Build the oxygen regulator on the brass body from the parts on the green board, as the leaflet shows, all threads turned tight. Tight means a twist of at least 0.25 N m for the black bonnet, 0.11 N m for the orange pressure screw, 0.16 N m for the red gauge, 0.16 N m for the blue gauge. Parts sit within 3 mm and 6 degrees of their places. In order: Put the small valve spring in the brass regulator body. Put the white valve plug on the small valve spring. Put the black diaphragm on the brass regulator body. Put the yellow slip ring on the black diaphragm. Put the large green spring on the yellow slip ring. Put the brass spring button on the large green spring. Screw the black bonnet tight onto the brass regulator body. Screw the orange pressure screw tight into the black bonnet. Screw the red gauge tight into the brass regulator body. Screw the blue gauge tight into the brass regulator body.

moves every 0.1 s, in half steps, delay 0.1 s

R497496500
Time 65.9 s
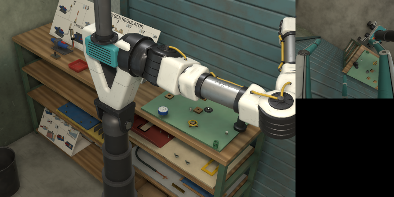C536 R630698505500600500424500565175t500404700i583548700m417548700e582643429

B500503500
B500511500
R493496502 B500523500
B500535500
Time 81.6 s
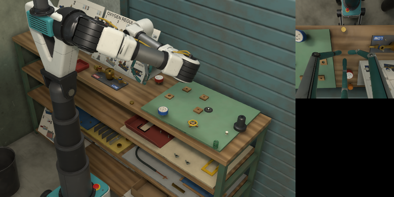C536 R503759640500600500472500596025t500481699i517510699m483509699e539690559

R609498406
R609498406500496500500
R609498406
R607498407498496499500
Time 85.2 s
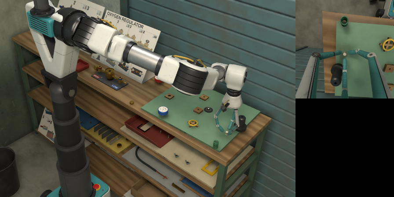C536 R594774563500600500462500592025t500481699i517510699m483509699e535662502

R497508500
hold
hold
hold
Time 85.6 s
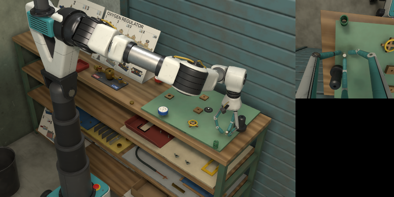C536 R594776563500600500462500592025t500481699i517510699m483509699e536663502

Rt500503500i498499500m503499500
Rt500505500i496498500m504498500
Rt500505500i496498500m504498500
Rt500505500i496498500m504497500
Rt500505500i496498500m504497500
Rt500505500i496498500m504497500
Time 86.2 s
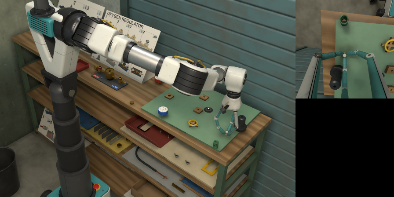C536 R594776563500600500462500592015t500487699i512507699m488507699e536664502

Rt500505500i496498500m505498500
Rt500502499i497498499m503499499
Rt500505497i492495496m508495496
Rt500509496i487492494m513492494
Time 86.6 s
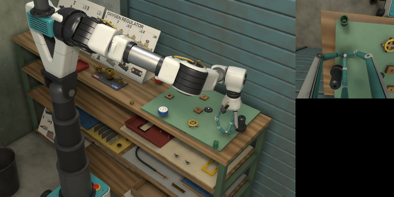C536 R594776563500600500462500592009t500491700i510506700m490506700e536663502

R496494499t500511496i486492494m514492494
R494476500
R489456507
R465448528
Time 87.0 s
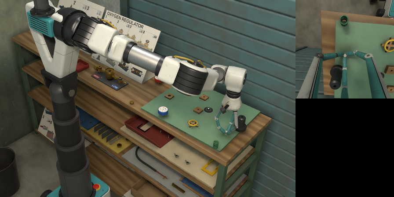C536 R594775563500600500462500592007t500491699i509506699m491505699e535663502

R435450552
R409462573
R395472584e507500511
R388482591e510506519
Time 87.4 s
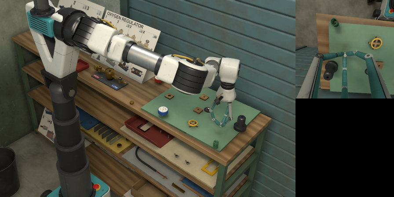C536 R586768570500600500462500593007t500491699i509506699m491505699e535661500

R386486594
R384486593
R384486593
R384486593
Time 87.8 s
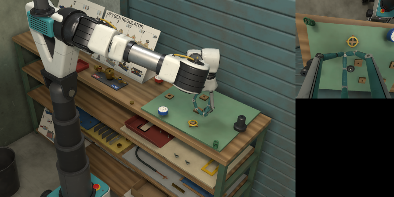C536 R568765585501600500462500592007t500491699i509506699m491505699e537662504

R384488593
R384488593
R384486593
R384486593e516544577
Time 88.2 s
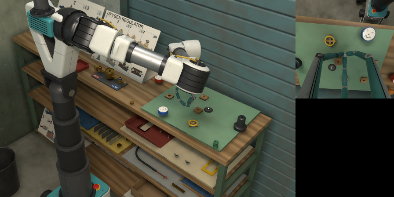C536 R552764599500600500462500593007t500491699i509506699m491505699e539669512

R384486593e515542584
R384486593
R386486595
R384486593
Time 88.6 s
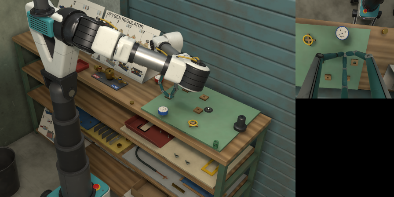C536 R533762614500600500462500593007t500491699i509506699m491505699e542677526

R384486593
R384486593
R384486593e486536622
R385486592
